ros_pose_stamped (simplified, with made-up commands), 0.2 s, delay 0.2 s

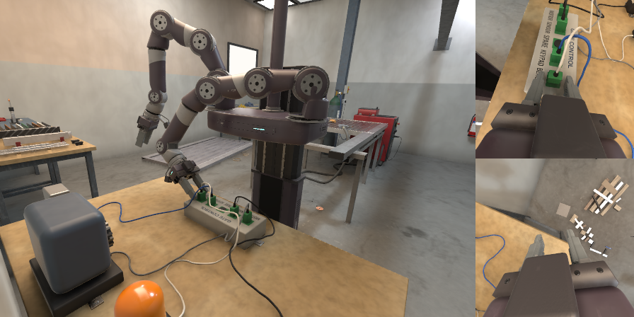R 252 -490 183, 21 -34 -92, -84 -54 0, 48. L 290 -77 77, 1 79 -61, 100 -2 0, 42. Base. Camera 786 470 436, -76 -58 -30, -62 79 3
right_pose: {position: {x: 0.2521, y: -0.4901, z: 0.1827}, orientation: {x: 0.858, y: -0.471, z: 0.179, w: 0.099}}
right_gripper: {position: 0.0477}
left_pose: {position: {x: 0.2899, y: -0.0765, z: 0.0770}, orientation: {x: -0.642, y: -0.627, z: -0.314, w: 0.310}}
left_gripper: {position: 0.0416}
base: {forward: 0.0000, left: 0.0000, turn_left: 0.000}

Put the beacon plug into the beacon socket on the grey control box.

right_pose: {position: {x: 0.2521, y: -0.4902, z: 0.1826}, orientation: {x: 0.858, y: -0.471, z: 0.179, w: 0.099}}
left_pose: {position: {x: 0.2895, y: -0.0924, z: 0.0956}, orientation: {x: -0.642, y: -0.627, z: -0.314, w: 0.310}}
base: {forward: 0.0001, left: -0.0001, turn_left: 0.000}
